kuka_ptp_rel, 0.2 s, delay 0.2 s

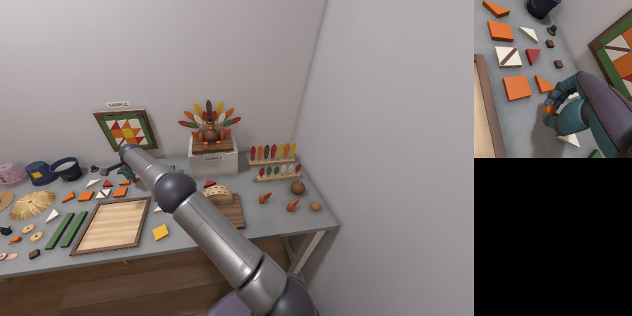R joints -32 67 -11 34 16 42 -9, 731 399 62, 0 0 -100, 84 54 0, 11, tips 15 33 124, 24 59 125, 6 60 125, -10 42 57, -22 42 52. Torso joints 545. Base. Head -20 40. Camera 23 127 681, 72 -26 -64, -34 -94 0

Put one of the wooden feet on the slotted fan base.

PTP_REL {A1 -2.96, A2 -4.84, A3 -3.61, A4 9.83, A5 -0.82, A6 -4.52, A7 6.31}
GRIP(0.0)
